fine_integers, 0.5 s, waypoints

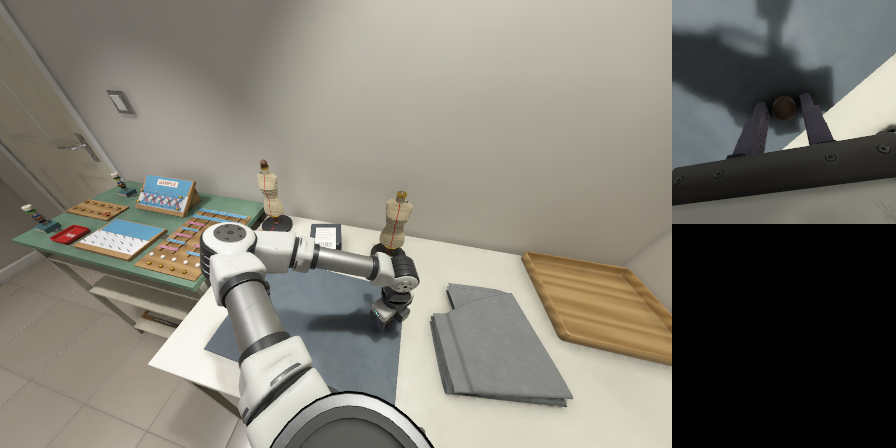R 587 -84 22, 0 0 -100, 71 -71 0, 36. Base. Head 9 40. Camera 254 13 657, 75 12 -65, 15 -99 0
58684,-8382,2227,-29006,-11974,-28,3635,0,0,0,1555,7012

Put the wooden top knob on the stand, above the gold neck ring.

58680,-8375,2389,-29013,-11955,-39,35,-14,17,1,1551,7012
